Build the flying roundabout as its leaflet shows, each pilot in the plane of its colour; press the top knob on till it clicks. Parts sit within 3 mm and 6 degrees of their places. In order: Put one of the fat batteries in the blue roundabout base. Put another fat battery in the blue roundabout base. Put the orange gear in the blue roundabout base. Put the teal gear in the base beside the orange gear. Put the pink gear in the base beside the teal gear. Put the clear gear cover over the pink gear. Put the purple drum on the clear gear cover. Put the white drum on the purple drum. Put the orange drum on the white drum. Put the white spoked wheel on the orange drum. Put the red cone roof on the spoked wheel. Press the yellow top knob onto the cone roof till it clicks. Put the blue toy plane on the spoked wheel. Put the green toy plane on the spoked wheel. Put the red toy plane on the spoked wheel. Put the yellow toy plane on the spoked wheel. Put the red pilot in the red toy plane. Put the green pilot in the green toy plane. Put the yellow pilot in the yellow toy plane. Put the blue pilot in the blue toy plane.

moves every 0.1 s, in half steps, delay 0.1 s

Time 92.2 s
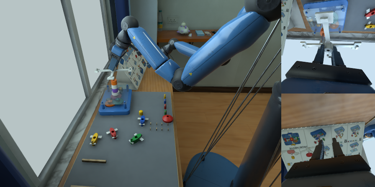C534 R507638543425566502497500400030e612605490 L460597455455589513472499404026e540592407

L488508528
L496508508
hold
L500500498
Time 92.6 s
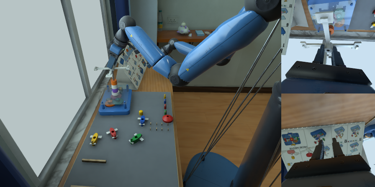C534 R507638543425566502498500400030e612605490 L458599460455588513472500404026e538589411

hold
L500500500
L500508500
L500516500
L500516498
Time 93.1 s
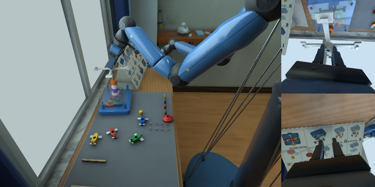C534 R507638543425566502498500400030e612605490 L457600461455588513472500404026e538589411

L500510498
L502508500
L500510500
L500506500
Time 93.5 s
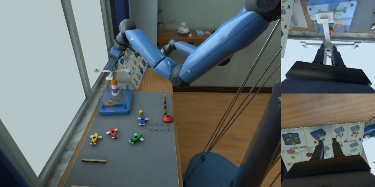C534 R507638543425566502498500400030e612605490 L458602460455588513472500404026e539590410

hold
hold
hold
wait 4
L502514500
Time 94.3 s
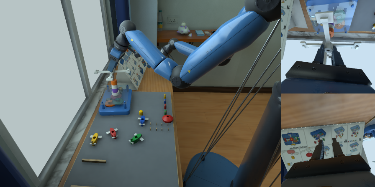C534 R507638543425566502498500400030e612605490 L458603460455588513472500404026e539591410

L502532500
L500546500
L500548500
L502538498
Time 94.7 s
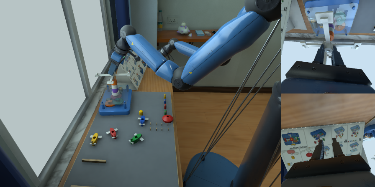C534 R507638543425566502498500400030e612605490 L458610461455588513472500404026e541592409

L502524498500500500510
L500510500
hold
hold
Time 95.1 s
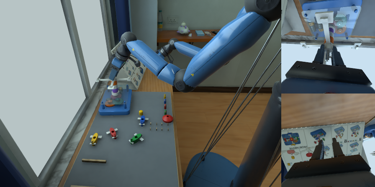C534 R507638543425566502498500400030e612605490 L458616460455588513472500404027e543594408

hold
hold
L502482500
L506464498
L522464492500506500500
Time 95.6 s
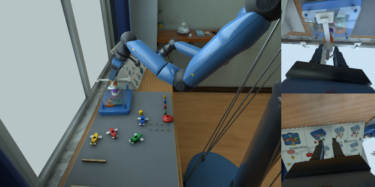C534 R507638543425566502498500400030e612605490 L458614460455588513472500404036e542593408

L544474482500516500500
L570492472500524500500
L590508463500530500531
L598520459502532502500
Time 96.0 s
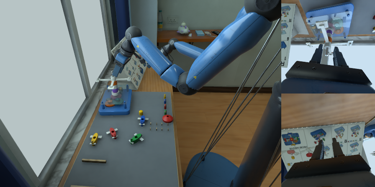C534 R507638543425566502498500400030e612605490 L467609457456588518462500408036e547597404

L596528457502532502500
L592538457500532502500
L588546455500532502500
L586550455502532500500
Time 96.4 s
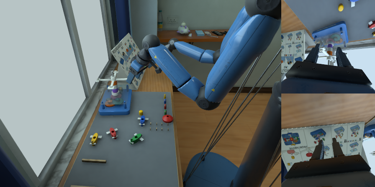C534 R507638543425566502498500400030e612605490 L488615448460587529441499420062e565606390

L584552455500530498500
L582554453500528498500
L582554451500528500500
L580556451500528500500
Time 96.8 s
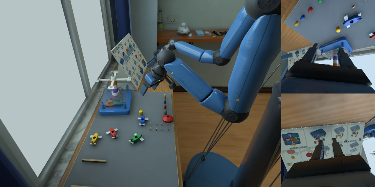C534 R507638543425566502498500400030e612605490 L506626438468587537424500435067e585609375

L576556451500526500500
L568556456502524500500
L556552464502520500500
L536542478500514500500
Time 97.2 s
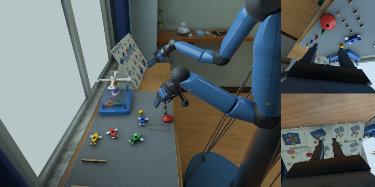C534 R507638543425566502498500400030e612605490 L523638427476587544412500452067e605605364

L518530488
L504516496500502500500
hold
L500500500
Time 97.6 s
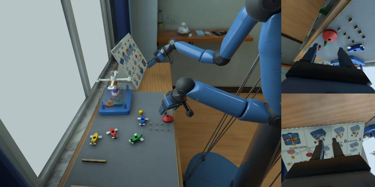C534 R507638543425566502498500400030e612605490 L528645424479586546409500458067e612603363

hold
L502502498
L502512498
L502526500
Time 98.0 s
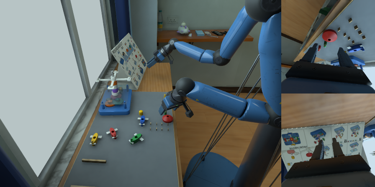C534 R507638543425566502498500400030e612605490 L528646424479587545409500458067e612603363

L500534500
L500538498
L500532498
L502526500500500500460
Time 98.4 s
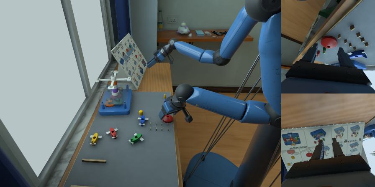C534 R507638543425566502498500400030e612605490 L528654423479587545409500458067e613602363

L500514500500500500460
L500506500500500500460
hold
L500500500500500500460
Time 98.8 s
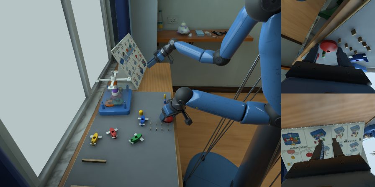C534 R507638543425566502498500400030e612605490 L528657424479587545409500458053e612603363

L500498500500500500490
L500498500500500500490
L500500500500500500490
L500500500
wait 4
L500482500
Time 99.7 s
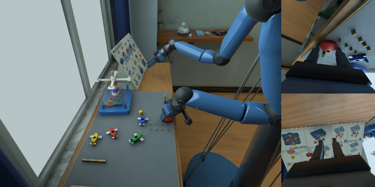C534 R507638543425566502498500400030e612605490 L528657424479587545409500458053e612603363

L496462500500498500500
L482448506500492500500
L462440512500486500500
L442434518498478500500
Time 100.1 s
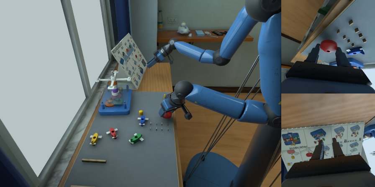C534 R508638543425566502498500400030e612605490 L524646425476587544412500453053e609604364

L428434522498472500500
L422434525500470498500
L422434527500470498500
L424434529498470500500
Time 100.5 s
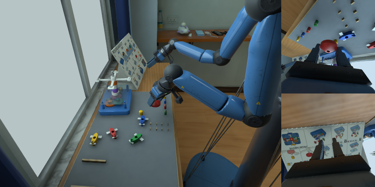C534 R507638543425566502498500400030e612605490 L509633429469587538423500437053e597607369

L426436530498468500500
L426436532498468500500
L426436534500468500500
L424440539500468500500
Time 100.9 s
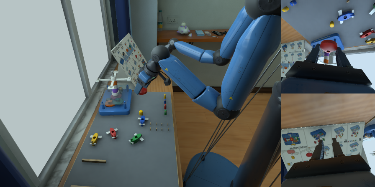C534 R507638543425566502498500400030e612605490 L493619436461588529440500420053e576608381

L426442542500468500500
L426446546502468502500
L426452550502468504500
L424456553500468502500
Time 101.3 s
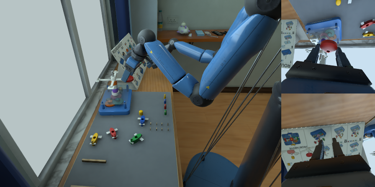C534 R507638543425566502498500400030e612605490 L476607446455587519462500408053e557603395

L426460552500468502500
L432470546500470502500
L444482540502476502500
L462496526502484502500
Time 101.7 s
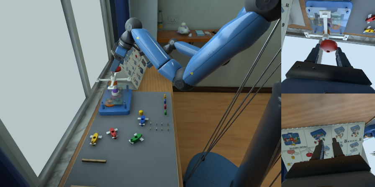C534 R507638543425566502497500400030e612605490 L461599457451587507485500401053e543593409

L480506514500492502500
L492506504
hold
hold
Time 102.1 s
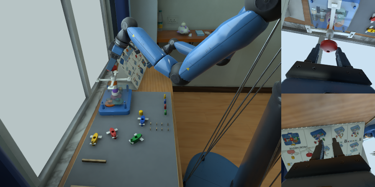C534 R507638543425566502498500400030e612605490 L456600460450587505490500400053e539589413

L502500500
hold
hold
L500510500
L500518500500500502500
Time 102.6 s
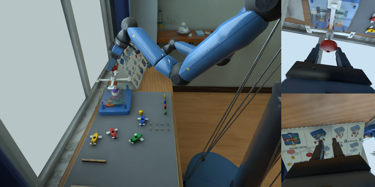C534 R507638543425566502498500400030e612605490 L457600460450587505490500400053e539589413

L502516500
L502512500
L500510500
L500510500
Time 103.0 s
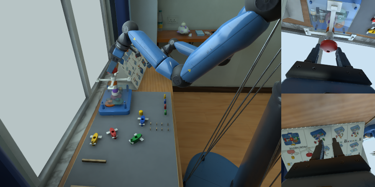C534 R507638543425566502498500400030e612605490 L457604460449586505490500400053e541590412

hold
hold
hold
L500516498
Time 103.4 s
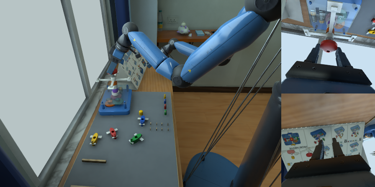C534 R507638543425566502498500400030e612605490 L457605460449586505490500400053e541591412

L500530498
L500530500
L500522500500500500510
L502512500500500500509
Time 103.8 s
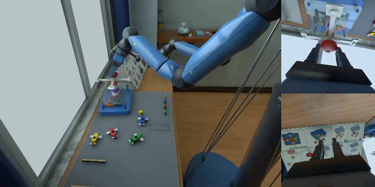C534 R507638543425566502498500400030e612605490 L457611460450586505490500400053e542592410

hold
hold
hold
hold
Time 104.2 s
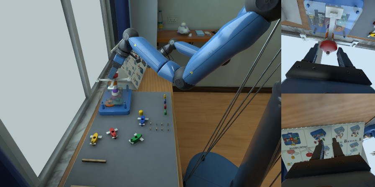C534 R507638543425566502498500400030e612605490 L457611460450586505490500400062e543592410

hold
hold
L500482500
L502468498
L512466490500506500500
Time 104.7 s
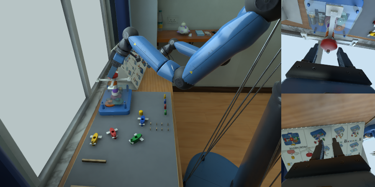C534 R507638543425566502498500400030e612605490 L457609460449586505490500400062e542592411

L524474482500512498500
L544494468500518498500
L562514456498524498474
L568526450498528498500
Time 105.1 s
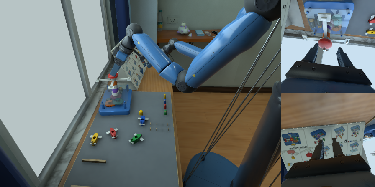C534 R507638543425566502498500400030e612605490 L464606455451587510479500402062e545595407

L568534450500530498500
L564546454500528500500
L558556460502524502500
L554566466502522502500
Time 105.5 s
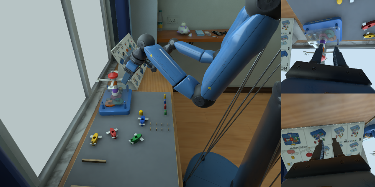C534 R507638543425566502498500400030e612605490 L478614444454587520459500409036e559604394

L550574468500520502500
L544580470500516500500
L538582474500514498500
L532578480500510498500
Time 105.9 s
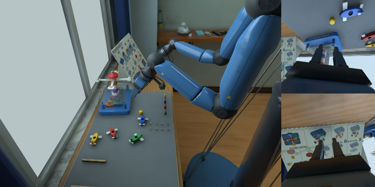C534 R507638543425566502498500400030e612605490 L489631438457586527446500416036e575608382

L524568484500506500500
L514548490500504500500
L508530496
L502514498
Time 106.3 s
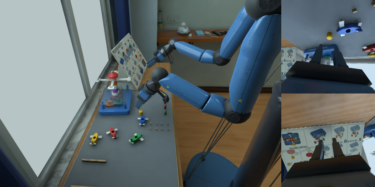C534 R507638543425566502498500400030e612605490 L493645435459586529443500418036e584609376

hold
L500500500
hold
L500500500
L502512500
L502524500
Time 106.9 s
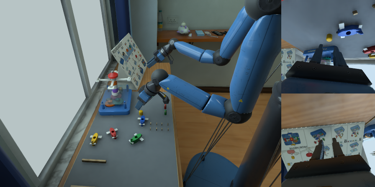C534 R507638543425566502498500400030e612605490 L493645435459586529443500418036e584609376

L502534500
L502538498
L502534498
L500524500500500500464
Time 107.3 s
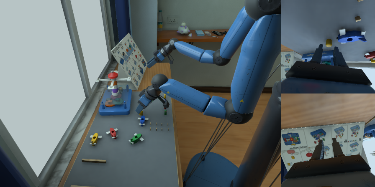C534 R507638543425566502498500400030e612605490 L494652435459587529443500418036e585609375

L500514500
L500506500
hold
hold
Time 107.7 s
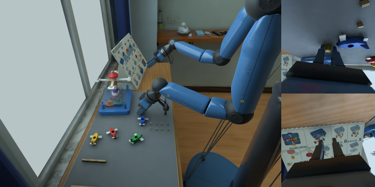C534 R507638543425566502498500400030e612605490 L494656434459587529443500418021e585609375

hold
L500482500
L498460502
L488438508498496500500
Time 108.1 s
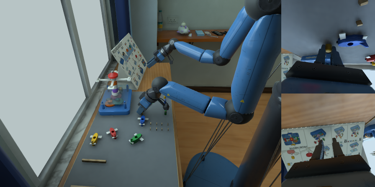C534 R507638543425566502498500400030e612605490 L493654434459587529443500418021e585609375

L476422516498492500500
L466416522500488498500
L460418528500486498500
L456418530500484498500
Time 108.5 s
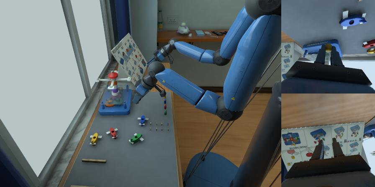C534 R507638543425566502498500400030e612605490 L488637438458587526448500414021e578609380

L454418530500482500500
L454420530500482500500
L454420532500482500500
L452422534500482500500
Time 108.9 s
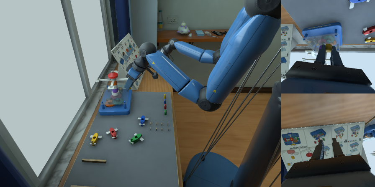C534 R507638543425566502498500400030e612605490 L478619445455587520460500408021e563606391

L450426536500480500500
L444434540500476502500
L442444542500472502500
L450458540500474502500
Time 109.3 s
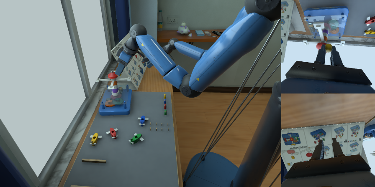C534 R507638543425566502498500400030e612605490 L466604454452587512477500403021e548598404

L458472532500480502500
L472490520500488502500
L486504510500494500500
L496506504
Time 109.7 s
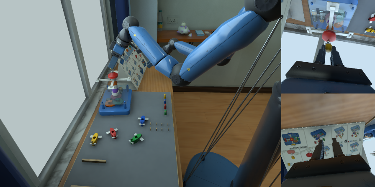C534 R507638543425566502498500400030e612605490 L458599460450587505490500401021e540590413

L500502500
hold
hold
L500508500
L500518500
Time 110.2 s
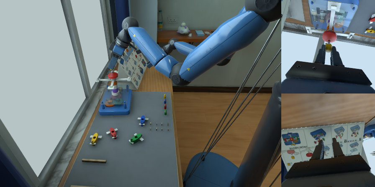C534 R507638543425566502498500400030e612605490 L458600460450587505490500400021e540590413

L500518498
L502512498502500502500
L502510500
L500508500500500500500
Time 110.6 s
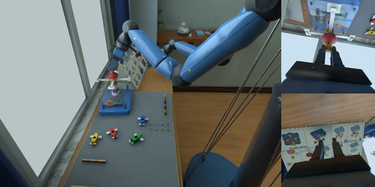C534 R507638543425566502498500400030e612605490 L458603460450586505490500400021e541591412

L500504500
hold
hold
L502504500
L502508500
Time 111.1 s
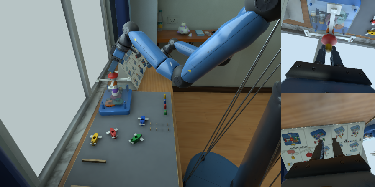C534 R507638543425566502498500400030e612605490 L458605460450587505490500400021e541591412

L500512500
L500516500
L500520498
L500524498
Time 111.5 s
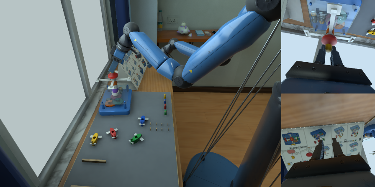C534 R508638543424566502498500400030e612605490 L458605460449586505490500400021e542591411

hold
hold
L502514500
L502506500
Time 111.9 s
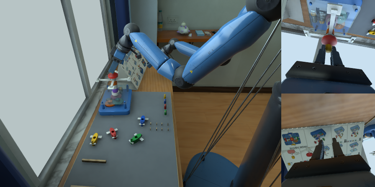C534 R508638543424566502498500400030e612605490 L458605460448585506490501400021e542592411

L502500500
L502496498
L502494498
hold
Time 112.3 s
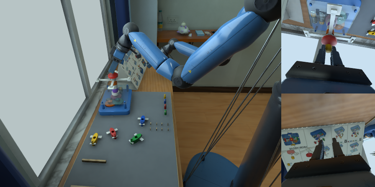C534 R507638543425566502498500400030e612605490 L458605460450587505490500400021e541591411

hold
L502496500
L502498500500500500510
L502498500500500500509
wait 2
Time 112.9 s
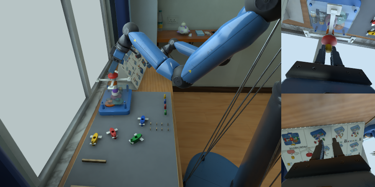C534 R507638543425566502498500400030e612605490 L458605460450587505490500400031e541591412

hold
hold
hold
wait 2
L500482498
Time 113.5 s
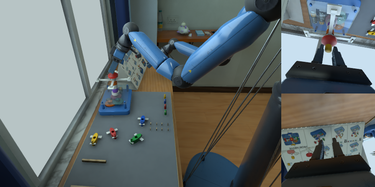C534 R507638543425566502498500400030e612605490 L458605460450587505490500400030e541591412

L502466498500502500500
L508464494500510502500
L518474488500520502500
L524488482500530500500
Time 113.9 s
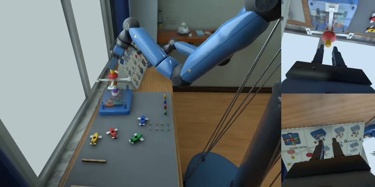C534 R507638543425566502498500400030e612605490 L460599459450586509483500402030e541591411

L528504478500534500504
L530512476500536502500
L530516476500536502500
L530522476502536500500
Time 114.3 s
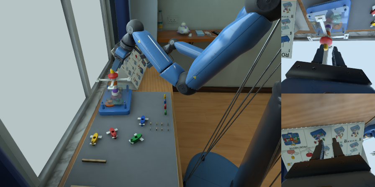C534 R507638543425566502498500400030e612605490 L465600454453586521460500408030e545596405

L532524474502536500500
L532526470500536502500
L532530468500536502500
L532532468502534500500
